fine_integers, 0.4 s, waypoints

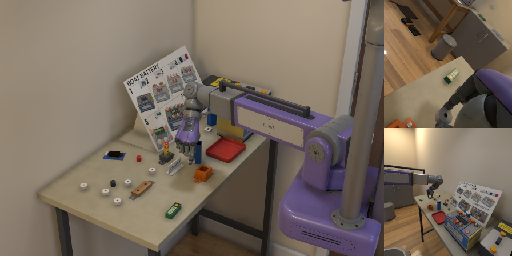R 544 -81 97, 0 0 -100, -20 98 0, 0, tips 15 35 122, 16 69 123, 7 32 70, -8 28 64, -17 30 57. Base. Camera -220 1504 1245, 37 -78 -50, -90 -44 0
54403,-8066,9748,-3165,31225,34,40,1526,3504,12166,1563,6883,12297,691,3204,6983,-817,2842,6419,-1718,3048,5653,0,0,0

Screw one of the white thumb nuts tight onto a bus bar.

52930,-18782,12748,-768,31426,45,0,1631,4612,11708,1700,5715,12085,684,3198,6947,-866,2858,6236,-1648,3049,5729,22,-18,1
